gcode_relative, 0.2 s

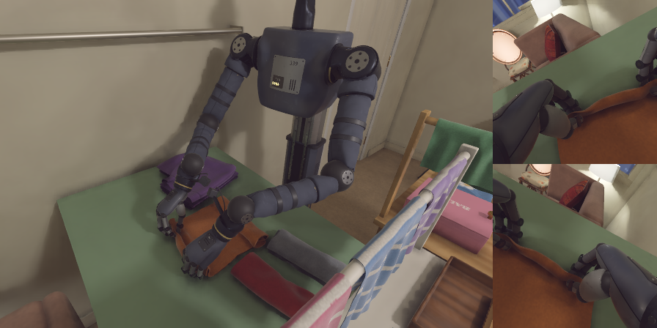R 602 -50 823, 9 23 -97, 99 -16 5, 2, tips 16 40 123, 21 57 125, 5 57 125, -12 54 122, -28 56 109. L 638 87 821, 1 -25 -97, -99 16 -5, 1, tips 16 -41 122, 21 -57 125, 4 -57 124, -12 -54 122, -28 -55 109. Base. Camera 909 486 1441, -66 -54 -53, -65 76 3

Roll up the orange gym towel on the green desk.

T1 G91 G1 X-4.6 Y0.5 Z9.4 A0.0 B0.0 C0.0 S0.0
T1 M100 (thumb) 0.2 2.0 -0.9
T1 M100 (index) -0.3 -1.1 -0.4
T2 G91 G1 X-4.7 Y1.1 Z9.5 A0.1 B0.2 C0.0 S0.3
T2 M100 (thumb) -1.3 11.1 5.6
T2 M100 (index) 0.7 -5.6 3.1
T2 M100 (middle) -0.5 -2.9 1.6
T2 M100 (ring) 0.0 1.2 0.2
